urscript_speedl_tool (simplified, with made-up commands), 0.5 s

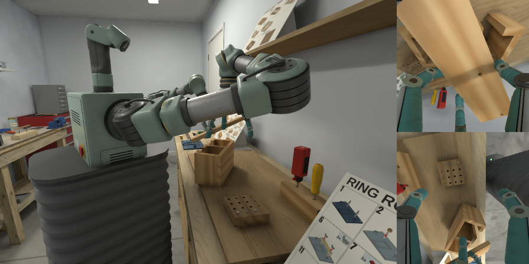R 101 150 660, 0 100 0, -88 0 47, 142, tips 0 -80 146, 69 40 146, -69 40 147. L 88 194 935, 40 91 -15, -8 19 98, 90, tips 0 70 145, 36 -28 147, -33 -28 146. Base. Camera 462, 0 22 97, 100 1 0

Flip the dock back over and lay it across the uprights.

right: speedl(in_tool([0.002, 0.001, -0.001, 0.00, 0.00, 0.00]), a=5)
right: rq_move(1)
right: set_thumb([0.000, 0.000, 0.000])
right: set_index([0.000, 0.000, 0.000])
right: set_middle([0.000, 0.000, 0.000])
left: speedl(in_tool([-0.018, -0.012, 0.075, -0.44, 0.29, -1.29]), a=5)
left: rq_move(121)
left: set_thumb([0.000, 0.000, 0.000])
left: set_index([0.000, 0.000, 0.000])
left: set_middle([-0.002, 0.002, 0.000])
set_base([0.000, 0.000, 0.000])
